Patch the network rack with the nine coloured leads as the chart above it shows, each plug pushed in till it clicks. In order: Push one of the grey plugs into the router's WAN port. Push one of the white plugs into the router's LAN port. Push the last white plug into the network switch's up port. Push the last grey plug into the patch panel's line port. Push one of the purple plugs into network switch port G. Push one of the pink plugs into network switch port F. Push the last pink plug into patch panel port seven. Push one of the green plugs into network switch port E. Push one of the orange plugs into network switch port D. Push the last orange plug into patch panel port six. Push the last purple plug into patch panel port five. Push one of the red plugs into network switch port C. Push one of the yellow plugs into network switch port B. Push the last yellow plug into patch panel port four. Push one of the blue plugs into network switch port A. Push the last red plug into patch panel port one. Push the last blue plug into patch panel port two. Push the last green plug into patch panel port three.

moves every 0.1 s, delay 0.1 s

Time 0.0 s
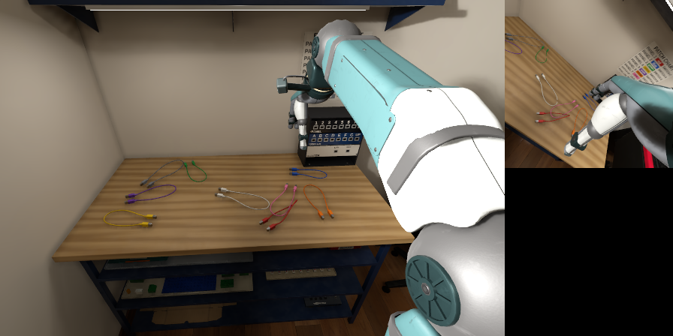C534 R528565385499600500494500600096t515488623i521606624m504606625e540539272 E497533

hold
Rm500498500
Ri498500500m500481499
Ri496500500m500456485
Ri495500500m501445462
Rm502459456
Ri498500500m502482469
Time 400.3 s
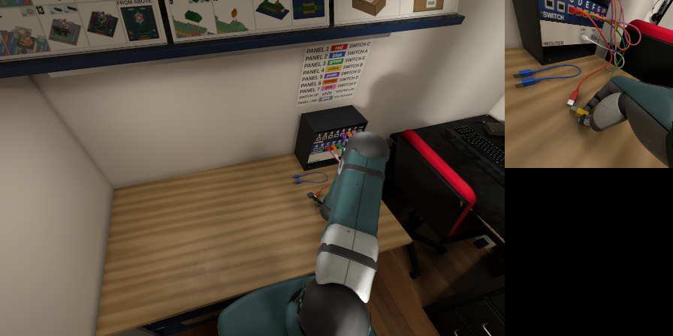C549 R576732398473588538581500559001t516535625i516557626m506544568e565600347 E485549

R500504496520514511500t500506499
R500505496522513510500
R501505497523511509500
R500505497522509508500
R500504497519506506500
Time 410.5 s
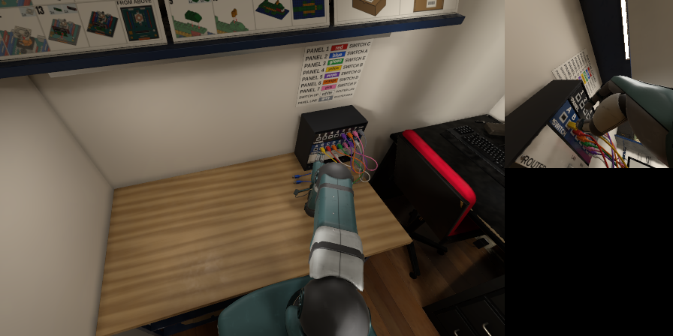C549 R573693432528517595501402517013t515527624i515567626m506543574e555630351 E485549

R480484465489498503500
R483486470491498502500
R487489478493499502500
R491493486495499501500
R495497493
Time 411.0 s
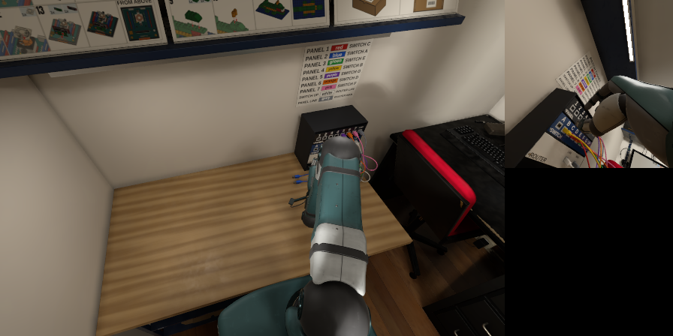C549 R564686416524534591505406534013t515527624i515567626m506543574e553607352 E485549

hold
hold
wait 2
R500501500
R500505500e500505500
R500509500e500509500
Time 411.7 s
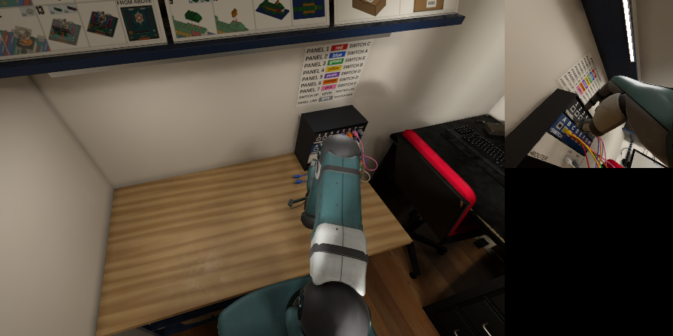C549 R563686414523535591505407535013t515527624i515567626m506543574e552605352 E485549

R500509500e500509500
hold
hold
hold
hold
R505505499493501500500
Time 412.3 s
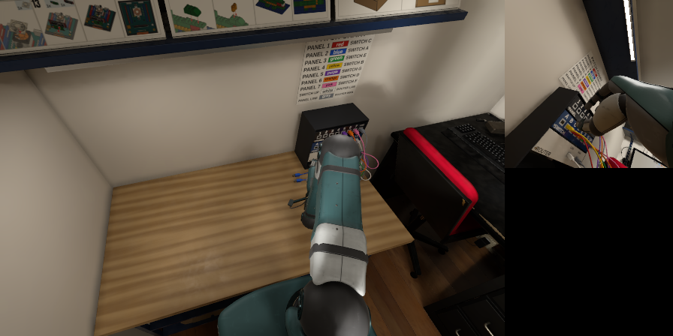C549 R563686414523535591505406535013t515527624i515567626m506543574e552605352 E485549

R511510497485503500500
R518515494476504499500
R523520492469505499500
R524522491466504500500
R525523492465503501500
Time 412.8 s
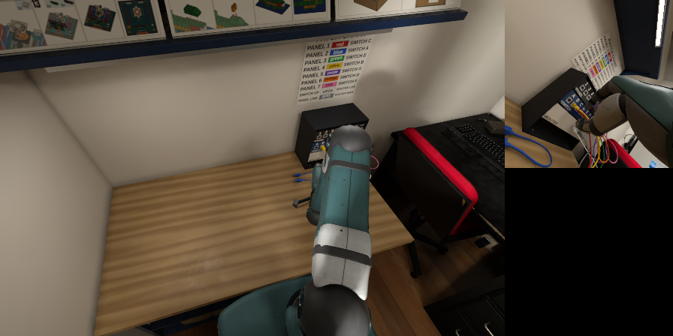C549 R571694412529562573507423563013t515527624i515567626m506543574e556594349 E485549

R526524492465502501500
R526525492466501502500
R524524493468500504500
R522522494472499504500
R518518495478499504500
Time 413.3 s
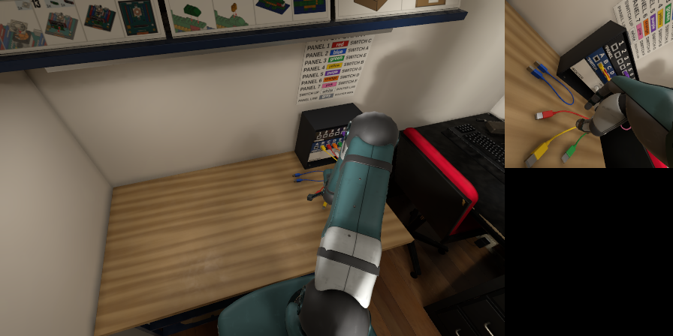C549 R584709406528594521510475596013t515527624i515567626m506543574e561582342 E485549

R512513496484499503500
R507507497491500502500
hold
hold
hold
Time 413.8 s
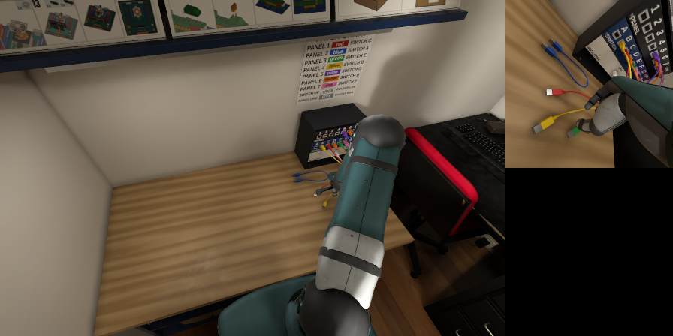C549 R590715403523597497510500600013t515527624i515567626m506543574e564583341 E485549

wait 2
R497502498501495496500t500497500i500503500
R494505495502490491500
R491507492504486486500t500497500
R489509490504483483500
R489510490504483482500
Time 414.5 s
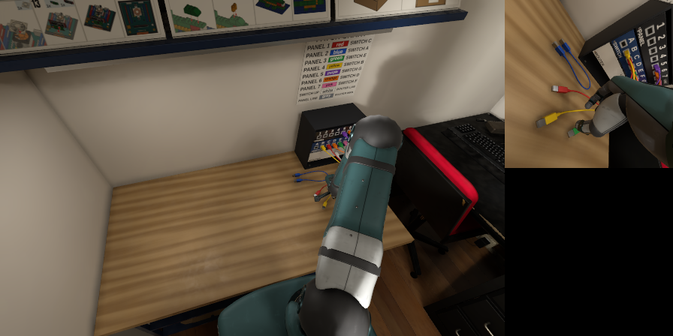C549 R588717402535594504496497600017t515524624i515570626m506543574e563585342 E485549

R489510490505484482500
R489511490505484481500
R489513490504485480500
R490515491504487482500
R492516492503489485500
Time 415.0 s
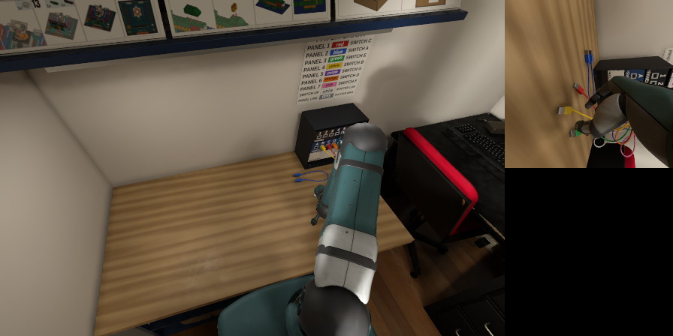C549 R583722397561575526464496593018t515524624i515570626m506543574e560594347 E485549

R495515495502493490500
R497513497502496494500
R498507499
R499502500
hold
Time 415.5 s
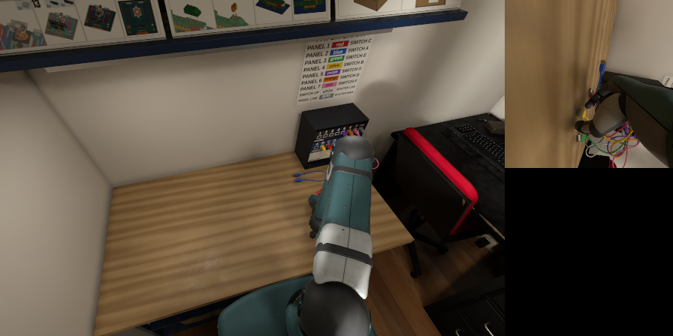C549 R580729395569562537453500588018t515524624i515570626m506543574e559604350 E485549

hold
R501501499t500505500i500494500
hold
Rt500505500i500494500
Rt500504500i500494500
Rt500504500i500494500
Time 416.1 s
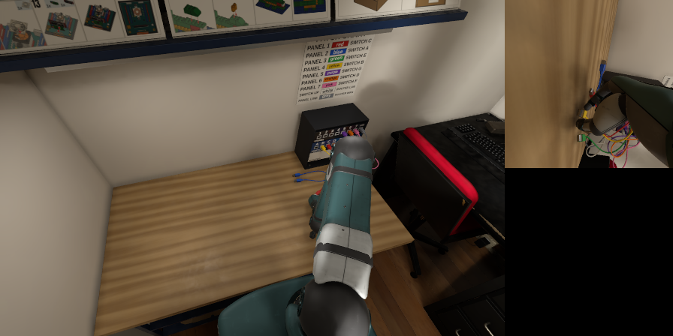C549 R581729395569562537453500588010t515528624i515565626m506543574e560605350 E485549

Rt500504500i500494500
Rt500504500i501493500
Rt500501500i500496499
Rt501503499i501496498m500500498
Rt501506499i501495498m500500497
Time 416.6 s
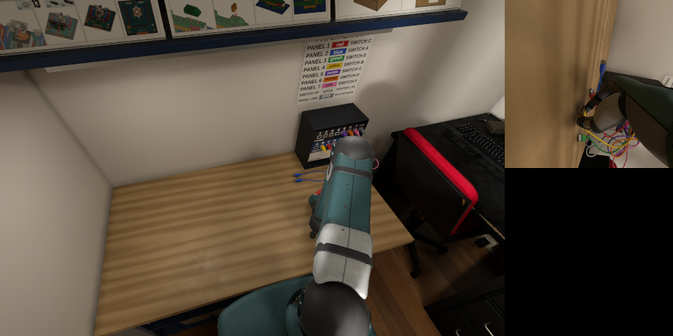C549 R581729395569562537453500588004t515531625i516558626m506543574e560605350 E485549

Rt500507499i501494499m500500497
Rm500500497
hold
R500500500499501501500
R501500500497503506500m500500498
